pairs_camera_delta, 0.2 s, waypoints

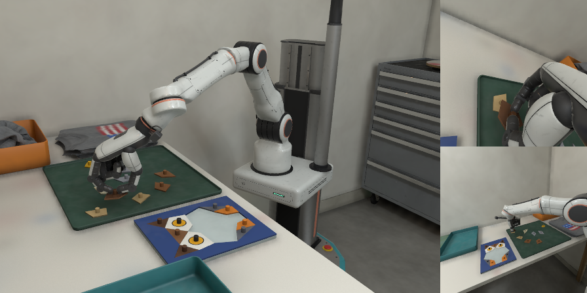R -285 128 1149, -7 94 34, -100 -6 -4, 0, tips 24 51 154, 26 80 157, 9 63 91, -14 60 81, -31 58 74. Base. Camera 575, 1 -94 -35

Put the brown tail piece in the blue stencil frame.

position x=+61 y=+9 z=-20 rotation rx=+0.2 ry=+3.0 rz=+0.6 thumb thumb_x=+0 thumb_y=+3 thumb_z=-1 index index_x=+0 index_y=-3 index_z=-1 middle middle_x=+0 middle_y=-1 middle_z=+1 ring ring_x=+0 ring_y=+0 ring_z=+0 little little_x=+1 little_y=-1 little_z=+1
